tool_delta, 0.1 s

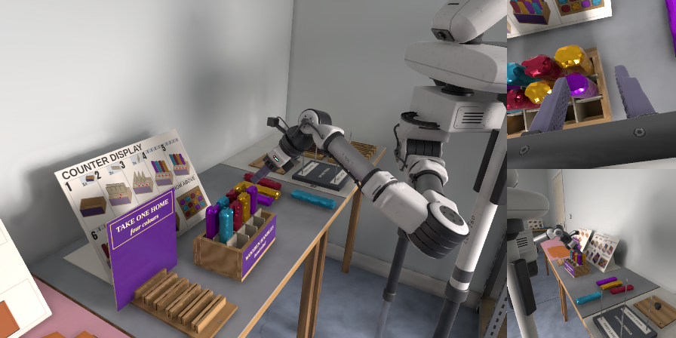R 33 430 930, -57 78 27, 45 3 89, 51. Base. Camera 633, 1 40 91, 100 -3 0

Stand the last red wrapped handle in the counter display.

R521548522501482504500 B500500500
